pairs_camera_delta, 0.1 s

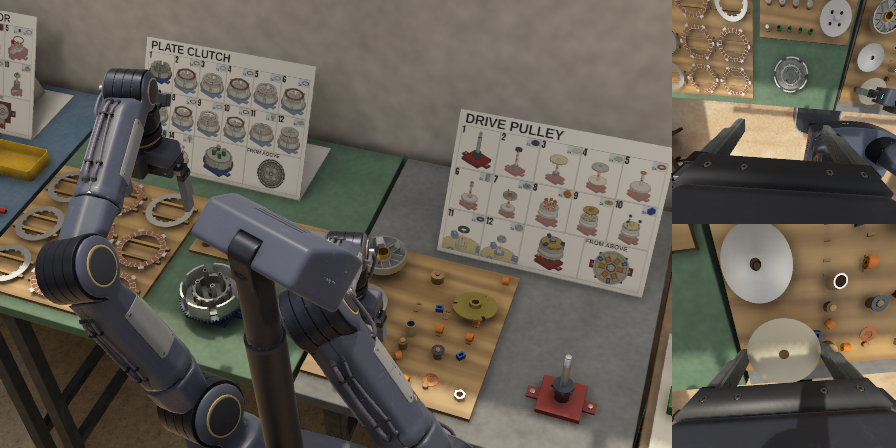R 30 206 1743, 6 72 70, 92 23 -32, 101. L -308 -48 1624, 6 72 69, 93 22 -30, 110. Base. Camera 1432, -6 -72 -70

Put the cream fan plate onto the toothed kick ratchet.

R: position x=+46 y=-7 z=-26 rotation rx=-0.2 ry=+0.1 rz=-0.1 grip=-10 | L: position x=+0 y=+0 z=+0 rotation rx=+0.1 ry=-0.1 rz=+0.1 | base forward=+0 left=+0 turn_left=+0.0
